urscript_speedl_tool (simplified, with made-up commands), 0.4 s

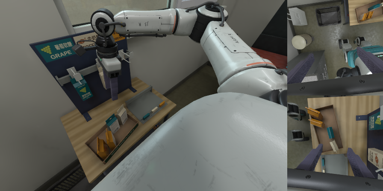R -144 337 343, -12 99 -7, -52 0 86, 73. L -324 -6 -130, 0 100 0, 72 0 69, 128. Base. Head -44 47. Camera 620, 0 73 69, 100 0 0

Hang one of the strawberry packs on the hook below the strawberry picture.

right: speedl(in_tool([0.055, -0.064, 0.025, 0.25, 0.00, -1.78]), a=5)
right: rq_move(109)
left: speedl(in_tool([0.000, 0.000, 0.000, 0.00, 0.00, 0.00]), a=5)
left: rq_move(0)
set_base([0.000, 0.000, 0.000])
set_head([0.00, 0.00])
